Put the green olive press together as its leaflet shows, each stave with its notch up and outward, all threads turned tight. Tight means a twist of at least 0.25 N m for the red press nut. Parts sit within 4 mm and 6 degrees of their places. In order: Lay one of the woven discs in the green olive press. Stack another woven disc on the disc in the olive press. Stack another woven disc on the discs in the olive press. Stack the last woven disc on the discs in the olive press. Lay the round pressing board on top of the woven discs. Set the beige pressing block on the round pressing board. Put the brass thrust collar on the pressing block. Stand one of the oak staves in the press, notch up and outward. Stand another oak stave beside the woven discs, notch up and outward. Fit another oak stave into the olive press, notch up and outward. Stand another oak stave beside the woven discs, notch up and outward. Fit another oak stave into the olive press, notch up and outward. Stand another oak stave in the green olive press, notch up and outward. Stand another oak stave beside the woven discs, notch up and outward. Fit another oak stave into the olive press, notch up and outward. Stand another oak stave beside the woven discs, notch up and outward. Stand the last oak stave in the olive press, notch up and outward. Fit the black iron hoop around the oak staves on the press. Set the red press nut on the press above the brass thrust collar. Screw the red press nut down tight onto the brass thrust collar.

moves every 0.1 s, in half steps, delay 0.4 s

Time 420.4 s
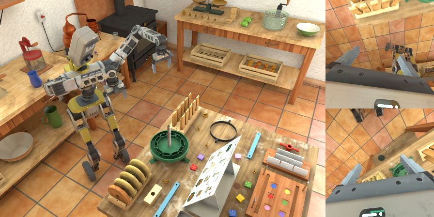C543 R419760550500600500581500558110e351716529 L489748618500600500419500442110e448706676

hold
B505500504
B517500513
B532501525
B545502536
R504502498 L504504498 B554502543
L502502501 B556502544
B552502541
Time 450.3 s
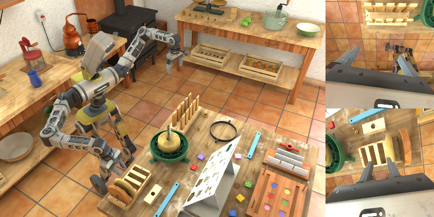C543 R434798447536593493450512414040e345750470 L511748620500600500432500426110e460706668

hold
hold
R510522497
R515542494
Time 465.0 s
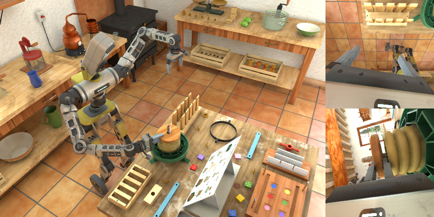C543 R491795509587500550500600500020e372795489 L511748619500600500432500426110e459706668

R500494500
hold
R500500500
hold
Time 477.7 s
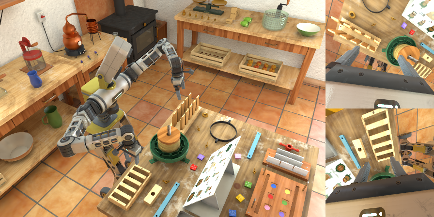C543 R452785453499600500416499555058e382739443 L521758563518598490475494403110e494714639

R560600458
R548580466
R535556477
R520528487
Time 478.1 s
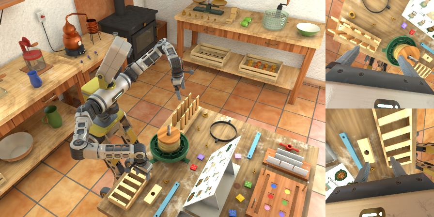C543 R465808444499600501416499555058e394744443 L521758563518598490475494403110e494714639

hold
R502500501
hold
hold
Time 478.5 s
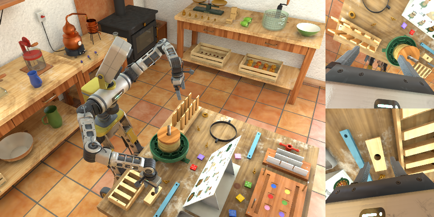C543 R475826436499600501416499555058e406752446 L521758563518598490475494403110e494714638

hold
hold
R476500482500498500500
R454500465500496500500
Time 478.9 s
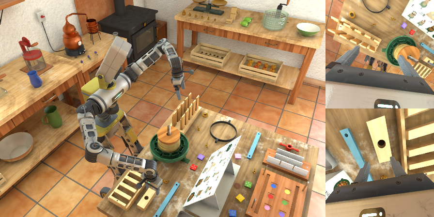C543 R476827436500600500416500555058e407753446 L521758563518598490475494403110e494714638

R448500460500494500500
R456500469500494500500
R473500482
hold
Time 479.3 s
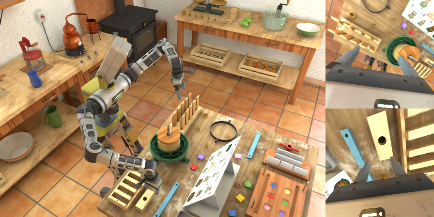C543 R475827435500600500416500554058e406753446 L521758563518598490475494403110e494714638

hold
hold
hold
R500526500
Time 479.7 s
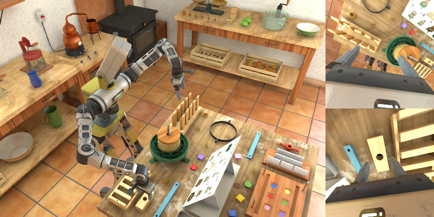C543 R465827428500600500414500551058e397753443 L521758563518598490475494403110e494714638

R500552500
R500562500
R500552500
R500532500
hold
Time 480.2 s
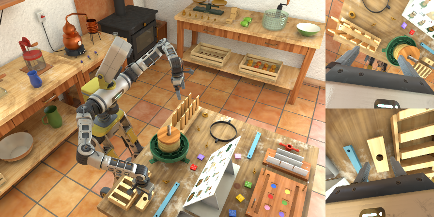C543 R465828428500600500414500552058e398753443 L521758563518598490475494403110e494714638

hold
R500498500500500500460
R500498500500500500460
R500500500500500500460
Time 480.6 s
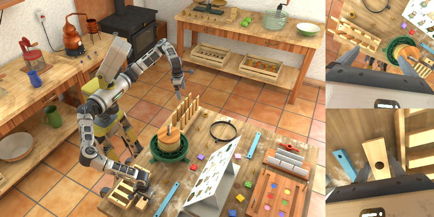C543 R465839428500600500414500552058e400758444 L521758563518598490475494403110e494714638

R500500500500500500490
R500500500500500500490
R500500500500500500490
hold
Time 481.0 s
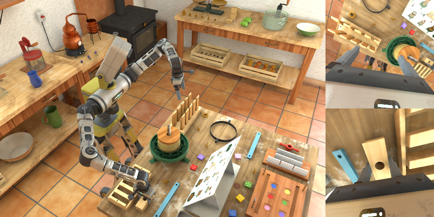C543 R465839428500600500414500551045e400758444 L521758563518598490475494403110e494714638

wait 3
R500470500
R502438501
R508418519
R515418539e497458500
R524420564
R531422582
R536424591500498500500
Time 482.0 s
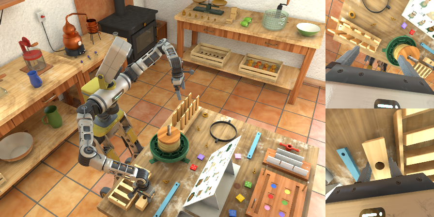C543 R465833428500600500414500551045e398756443 L521758563518598490475494403110e494714638

R536424591
R535424592
R533424591
R533424591
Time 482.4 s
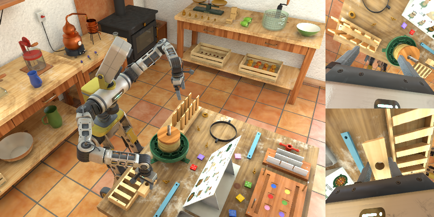C543 R470816441500600500414500551045e399748444 L521758563518598490475494403110e494714638

R535424590
R536424591e552458537
R536424591e552452545
R533424591500498500500
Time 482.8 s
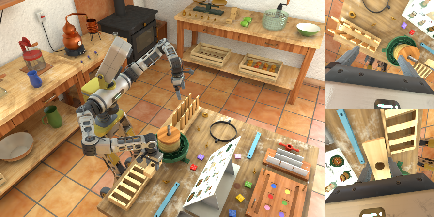C543 R478800460500600500414500551045e407740447 L521758563518598490475494403110e494714638

R533426591
R537428594
R537438594
R537466596
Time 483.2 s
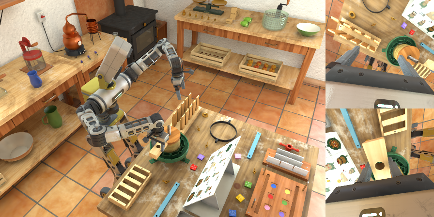C543 R486784479500600500414500551045e418731455 L521758563518598490475494403110e494714638

R535498592
R526520568
R515528537
R505520514
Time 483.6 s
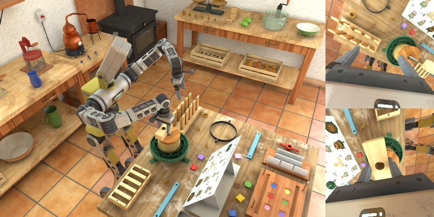C543 R494769499500600500413500550045e430723468 L521758563518598490475494403110e494714638

R500508503
hold
hold
R501512498
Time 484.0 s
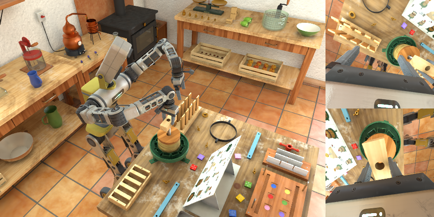C543 R500771514500600499413500550045e438724478 L521758563518598490475494403110e494714638

R501526498503500500500
R500536500
R500540500
R500552500
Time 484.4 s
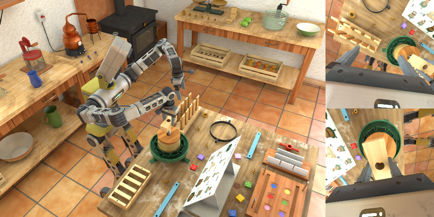C543 R500772514500600500413500550045e438724477 L521758563518598490475494403110e494714638

R500562500
R500558500
R499542502
R500522500
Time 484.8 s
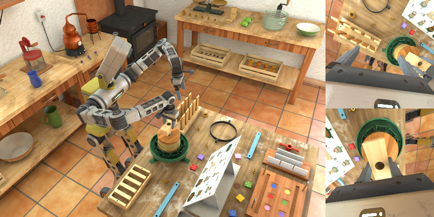C543 R500780514500600501413500550045e438728476 L521758563518598490475494403110e494714638

hold
hold
R500500500
R500500500500498500513
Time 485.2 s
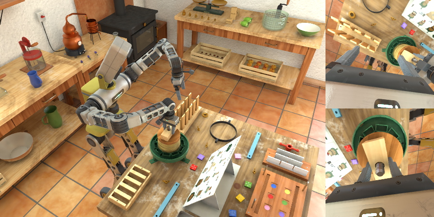C543 R500791514500600501413500550045e439733474 L521758563518598490475494403110e494714639

hold
R500498500
hold
hold
hold
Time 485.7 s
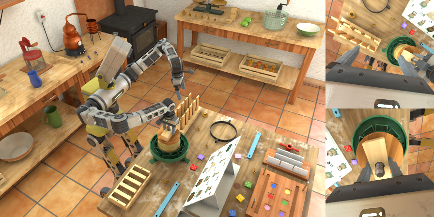C543 R500792514500600501413500550059e440733474 L521758563518598490475494403110e494714639

R500468500 L523518510499492502460
R500436500 L548538519499484504460
R497420498 L573556530500476507460
R489422491 L586568538500470507481
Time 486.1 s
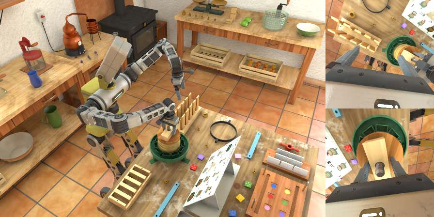C543 R500791514500600501413500549058e439733474 L521758563518598490475494403110e494714638

R465440470 L595574540500466507500
R438462450 L595576540500466507500e520530487
R417476434 L592576541500466507500e520526480
R408478427 L587578544500466507500
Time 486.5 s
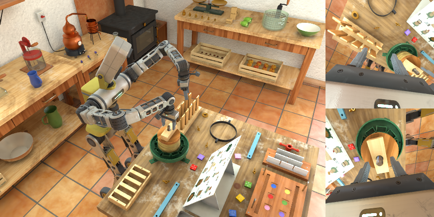C543 R499778513500600501413500549058e438728475 L532767568516598491489493401058e496718639

R404478424 L577586554500466507500
R404478424 L561594562500464507500e521562499
R403476426 L543600568502464507500e515560507
R402476425 L531602574502466507500e508548509
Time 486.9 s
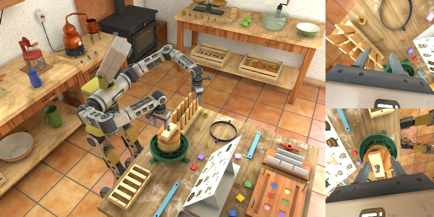C543 R485770503501600501413500549058e427723465 L552783576511599495514493401058e501725636

R403476423 L522598573502468507500
R404478424 L519590567501470508500
R408478427499500502500 L515570552501476506500
R414480432 L512550537502484504500
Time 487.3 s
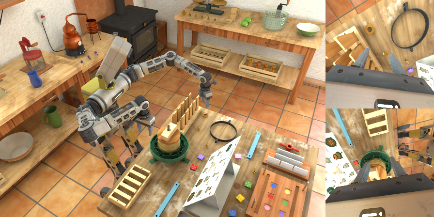C543 R465765487501600501413500549058e406724452 L564803590506600498539496408058e505737635

R430484444 L505526519
R450490460 L501508506500498500500
R473494479
hold
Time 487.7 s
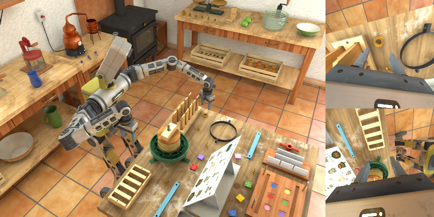C543 R444760472501600500413501550058e384729445 L568821602501600499557499418058e506746635

hold
hold
L500500500
hold
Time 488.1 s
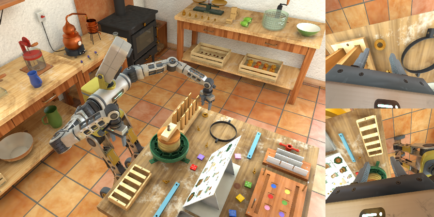C543 R435758465501600500413500549058e373733444 L569823604500600500559500419058e506748635

L500518500
L500548497
L500566497
L501566498
L500560500
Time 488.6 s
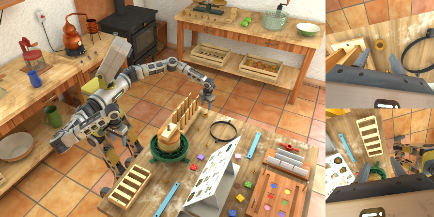C543 R435758465500600500413500549058e373733444 L569823604500600500559500419058e506748635

L498554499e503522482
L500540500
hold
L500504500
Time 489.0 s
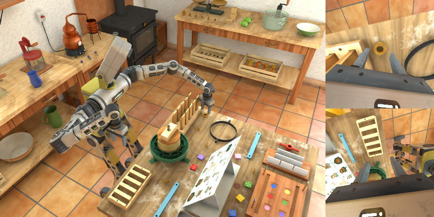C543 R435758465500600500413500550058e373733444 L569834604500600500559500419058e507754632

hold
L500500500500500500460
L500500500500500500460
L499500502500500500460
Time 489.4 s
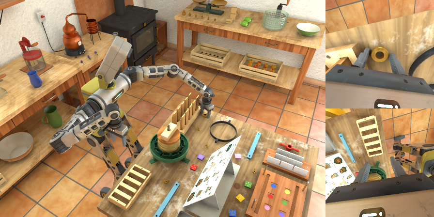C543 R435758465500600500413500550058e373733444 L569843604500600500558500419058e508758629

L499500502500500500490
L500500500500500500490
L500500500500500500490
hold
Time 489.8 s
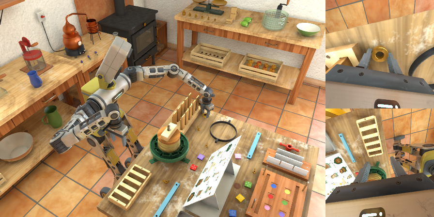C543 R435758465500600500413500550058e373733444 L569843604500600500558500419044e508758629

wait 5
L500468500
L500436497
L497418480500506500500
L489422461500514500500
L470428437502522501500
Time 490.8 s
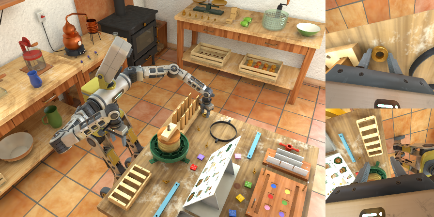C543 R435758465500600500413500550058e373733444 L568842604500600500558500419044e508758629

L449434418502528501500e497454498
L438438407500532500500e496450492
Re496494502 L435438407499532502500
L437438409499532502500
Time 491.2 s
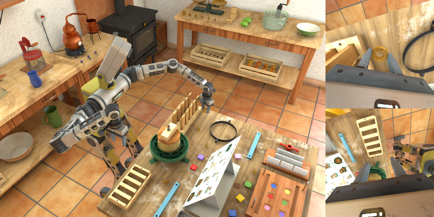C543 R435758465500600500413500550058e373733444 L567826598501600500553500415044e507750633

R500500500 L437438409500532500500
L437438409500532500500
L435438407499532502500
L435438407499532502500e499464449
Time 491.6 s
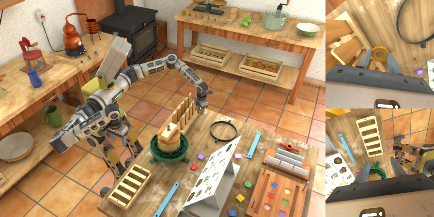C543 R435758465500600500413500550058e373733444 L553813579500600500532500405044e506740631

L437438409500532500500
L437438409500534500500
L435440407502534501500
L437438409500532500500e488468427
